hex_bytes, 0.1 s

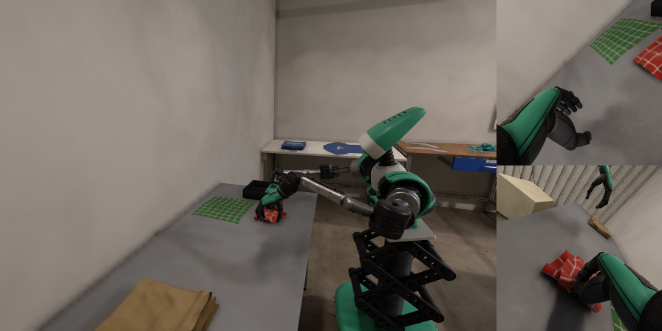R 138 640 1290, -9 97 -23, -35 -24 -91, 0, tips 15 43 122, 18 57 125, 4 57 126, -13 50 122, -27 53 109. L 88 509 931, 0 100 -1, 93 0 -38, 50, tips 15 -14 124, 21 -79 125, 4 -79 125, -13 -79 121, -27 -82 110. Base. Camera 681, 0 29 96, 100 1 0

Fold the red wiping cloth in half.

7F97B88127CE7FB800FFF80080080080080080080080080080080080080080080080080080080080080079E800800800800800800800800800800800800800800800800800800
